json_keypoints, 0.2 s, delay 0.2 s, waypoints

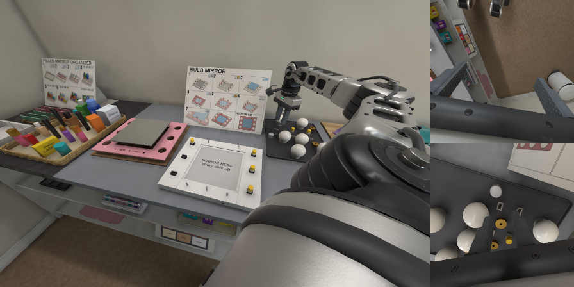R 268 -695 90, 0 0 -100, 85 -52 0, 30. L 292 199 396, 0 0 -100, 0 100 0, 110. Base. Head -48 39. Camera 98 -63 428, 52 -57 -63, -74 -68 0
{"right": {"points": [268.7, -695.4, 210.1, 246.9, -681.9, 90.2, 289.9, -708.2, 90.0]}, "left": {"points": [292.2, 199.4, 516.1, 292.2, 264.3, 396.0, 292.1, 134.3, 396.1]}, "base": [0.0, 0.0, 0.000], "head": [-0.830, 0.688]}

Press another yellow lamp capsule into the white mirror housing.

{"right": {"points": [223.0, -764.0, 210.3, 202.1, -750.1, 90.3, 244.3, -777.6, 90.3]}, "left": {"points": [291.3, 199.4, 516.5, 291.3, 264.4, 396.5, 291.3, 134.4, 396.6]}, "head": [-0.823, 0.688]}
